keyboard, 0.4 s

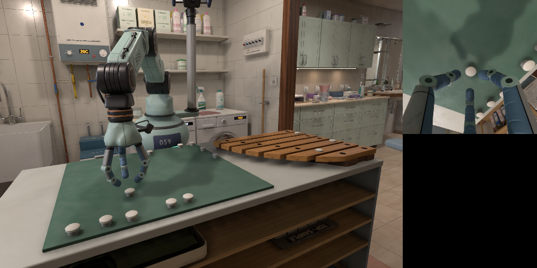R -201 233 561, 0 100 -1, 43 -1 -90, 39, tips 0 -28 147, 23 14 147, -24 14 146. Base. Camera 294, -1 21 98, 100 3 0

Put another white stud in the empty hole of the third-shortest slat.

> d4 f28 w2
